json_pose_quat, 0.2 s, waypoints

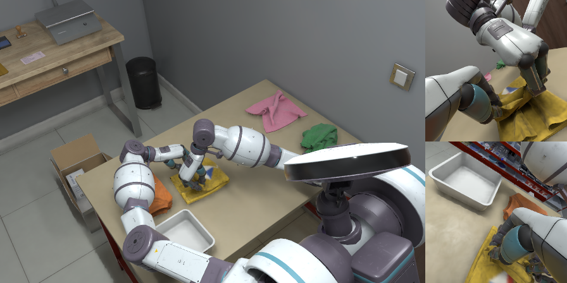R 718 -16 65, -4 -26 -96, 16 95 -27, 0, tips 21 46 154, 31 65 155, 6 64 154. L 829 -32 70, -10 -40 -91, 23 88 -41, 0, tips 20 -46 154, 29 -63 155, 6 -60 154. Base. Camera -140 536 1307, 57 -42 -70, -63 -77 -5
{"right": {"position": [0.718, -0.016, 0.065], "rotation": [0.010, -0.082, -0.988, 0.134], "gripper": 0.000, "thumb": [0.021, 0.046, 0.154], "index": [0.031, 0.065, 0.155], "middle": [0.006, 0.064, 0.154]}, "left": {"position": [0.829, -0.032, 0.070], "rotation": [0.025, -0.126, -0.969, 0.210], "gripper": 0.000, "thumb": [0.020, -0.046, 0.154], "index": [0.029, -0.063, 0.155], "middle": [0.006, -0.060, 0.154]}, "base": [0.000, 0.000, 0.000]}

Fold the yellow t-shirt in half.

{"right": {"position": [0.721, 0.003, 0.042], "rotation": [0.009, -0.082, -0.986, 0.143], "thumb": [0.025, 0.076, 0.142], "index": [0.029, 0.046, 0.146], "middle": [0.007, 0.057, 0.150]}, "left": {"position": [0.832, -0.013, 0.046], "rotation": [0.033, -0.147, -0.963, 0.225], "thumb": [0.025, -0.075, 0.142], "index": [0.028, -0.043, 0.146], "middle": [0.007, -0.052, 0.150]}}
